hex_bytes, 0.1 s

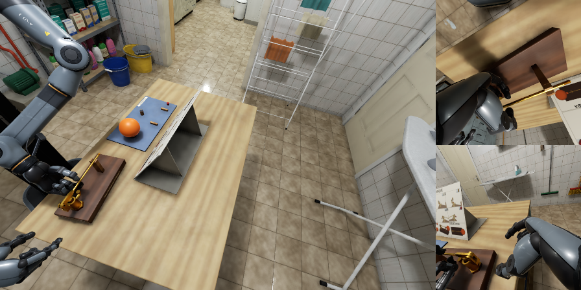R -405 618 99, 14 64 75, 96 9 -25, 40, tips 17 7 124, 27 85 125, 6 44 75, -13 40 67. L -389 626 278, 98 13 -13, 16 -97 21, 10, tips 18 -27 108, 25 -63 109, 6 -44 68, -13 -42 61. Base. Camera 1510, 10 78 62, 99 -13 0

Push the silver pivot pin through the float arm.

800800800800800800941800800800800800800800800800800800800800800800800800800E878008008008008008008007FE81480180381B800800800
